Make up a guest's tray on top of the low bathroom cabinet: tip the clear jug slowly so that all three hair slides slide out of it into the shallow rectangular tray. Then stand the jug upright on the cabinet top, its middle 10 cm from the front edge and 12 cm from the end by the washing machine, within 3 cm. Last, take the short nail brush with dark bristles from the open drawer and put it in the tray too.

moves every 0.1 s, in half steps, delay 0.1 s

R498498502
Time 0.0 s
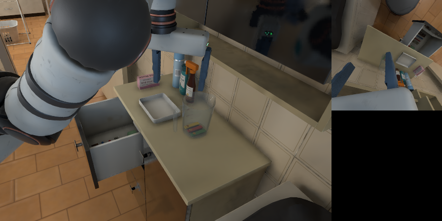C537 R500568375500600501404500529096e488514308

R498494502
R496484502e504488500
R496470502e508474500
R496456502e502460500
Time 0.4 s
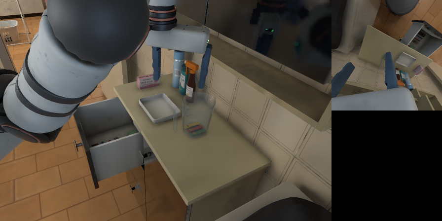C537 R500564375500600501404500529096e488510308

R496448502e490448502
R496450502e492452502
R498456502e502462500
R498458502e504464500
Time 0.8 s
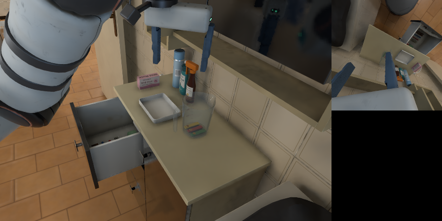C537 R500553375500600501404500529096e486499308

R498460502e504462500
R498460502e506464500
R496460502e506464500
R496462502e508466498
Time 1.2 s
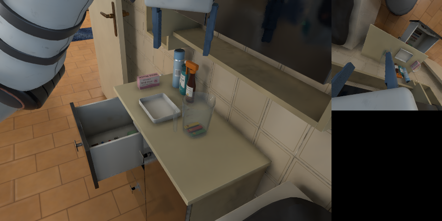C537 R500545375500600501404500529096e486492309

R498470502e520478495
R498484502e520492495
hold
hold
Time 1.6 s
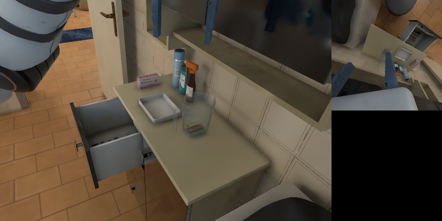C537 R500540375500600501404499530096e488486308

hold
hold
hold
R498500502
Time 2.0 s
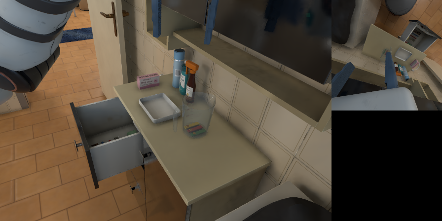C537 R500540375500600501404500529096e488486308

R496506510502500502500
R493514524508502506500
R490522538512504511500
R486530551517504517500
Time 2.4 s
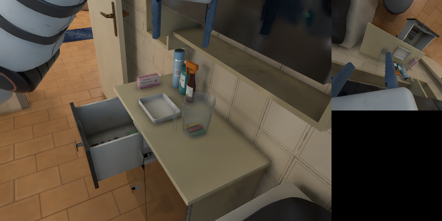C537 R499543379496600505405495530096e490487309

R481538561521506521500
R473544571523510527500
R467546581525514533500
R460546590530518539500
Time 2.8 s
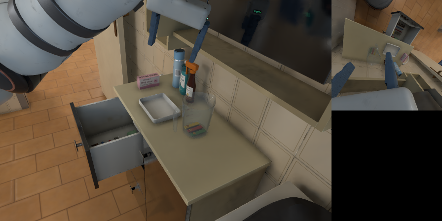C537 R495552392478595521410472533096e499496312

R454544592530522545500
R450540594530526551500
R452534594530532557500
R454526590529536563500
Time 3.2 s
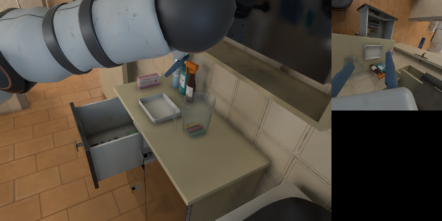C537 R485562412453575547433435537096e509512318

R462522586527542569500
R473518577525546573500
R489516567521550575500
R506516554519552579500
